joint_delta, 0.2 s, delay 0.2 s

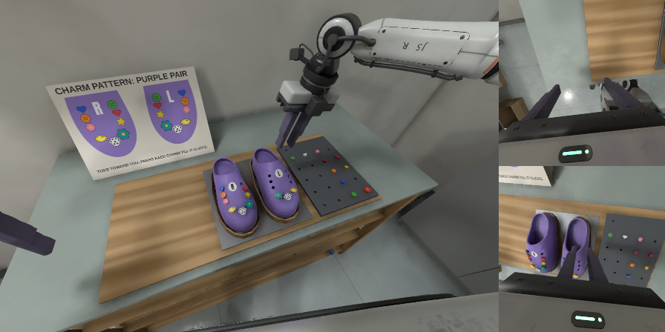R joints 105 40 -102 90 -73 76 36, 520 -157 986, 6 21 -98, 21 -96 -19, 26. L joints 107 94 -85 135 -75 106 -124, 271 369 1022, 0 0 -100, 22 -98 0, 110. Torso joints 368. Base. Head -7 49. Camera 147 -9 1333, 65 -8 -76, -12 -99 0

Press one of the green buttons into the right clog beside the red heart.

R454425453307481521373500 L499500499500499499500500 B500500500 E500500
